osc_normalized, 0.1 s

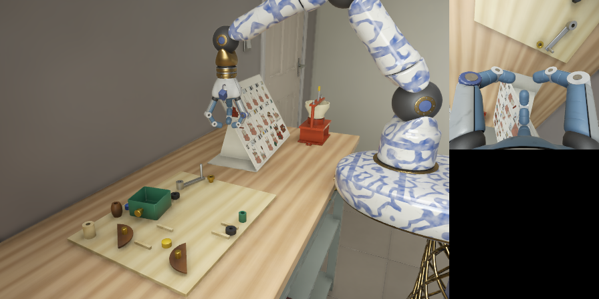R 545 122 185, 0 0 -100, 99 -14 0, 33, tips 0 -24 132, 21 12 132, -21 12 133. Base. Camera 79 968 475, 46 -81 -35, -87 -49 -2

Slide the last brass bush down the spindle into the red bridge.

[0.059, 0.074, -0.102, 0.000, -0.012, 0.024, 0.53, 0.000, 0.000, 0.000, 0.000, 0.000, 0.000, 0.000, 0.000, 0.000, 0.000, 0.000, 0.000]
